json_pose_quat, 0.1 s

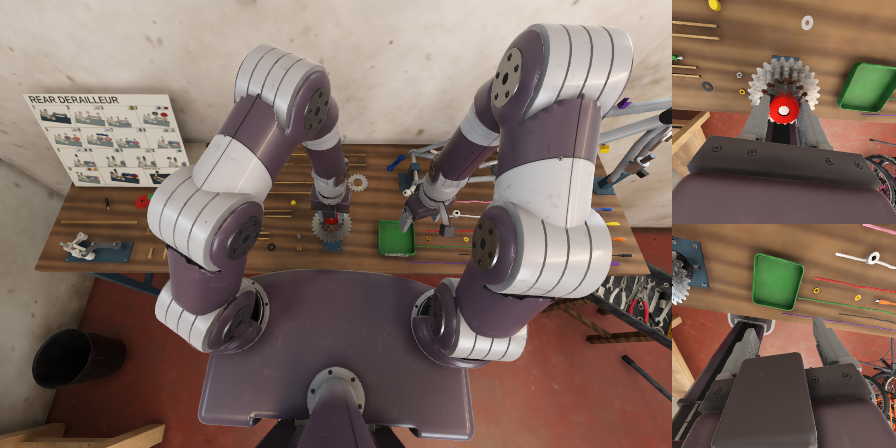R 333 -193 977, -1 1 -100, 39 -92 -1, 79. L 353 35 933, -1 0 -100, -6 -100 0, 39. Base. Camera 2 3 1663, 41 2 -91, 5 -100 0
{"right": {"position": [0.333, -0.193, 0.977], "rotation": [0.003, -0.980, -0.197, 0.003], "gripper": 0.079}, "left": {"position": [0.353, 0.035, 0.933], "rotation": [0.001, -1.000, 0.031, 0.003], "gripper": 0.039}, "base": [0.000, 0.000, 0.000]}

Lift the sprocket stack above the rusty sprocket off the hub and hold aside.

{"right": {"position": [0.333, -0.194, 0.976]}, "left": {"position": [0.353, 0.034, 0.934], "rotation": [0.001, -0.974, -0.225, -0.001], "gripper": 0.027}}
